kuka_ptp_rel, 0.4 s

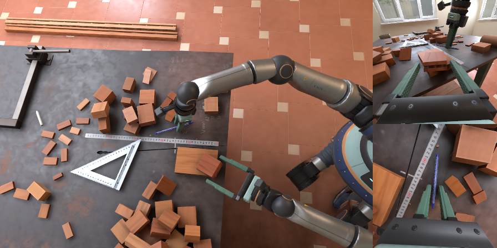R joints -47 134 27 42 -51 78 3, 533 -570 14, 24 -10 -97, -38 -92 0, 20. L joints 90 -22 -92 43 -54 9 -35, 535 -355 33, 34 -93 -16, -94 -35 0, 80. Torso joints 102. Camera 661 -212 978, -15 -33 -93, -78 62 -10

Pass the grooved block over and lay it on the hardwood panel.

R: PTP_REL {A1 -0.56, A2 0.23, A3 0.11, A4 -0.59, A5 0.23, A6 0.04, A7 -0.09}
R: GRIP(13.6)
L: PTP_REL {A1 4.58, A2 6.85, A3 -7.60, A4 14.00, A5 1.32, A6 -8.31, A7 7.27}
